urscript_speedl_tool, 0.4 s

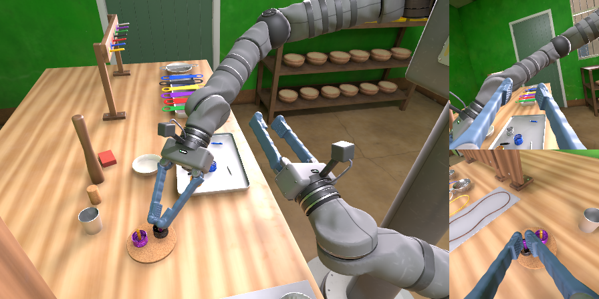R -119 446 362, -35 58 -74, -90 1 44, 4. L 93 294 479, -38 -24 89, 82 36 44, 43. Camera 1308, 1 60 80, 100 -2 0

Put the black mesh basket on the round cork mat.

speedl(in_tool([-0.002, 0.001, 0.003, 0.00, 0.00, 0.00]), a=5) # right
rq_move(255) # right
speedl(in_tool([0.001, 0.001, -0.003, -0.01, 0.01, -0.01]), a=5) # left
rq_move(166) # left
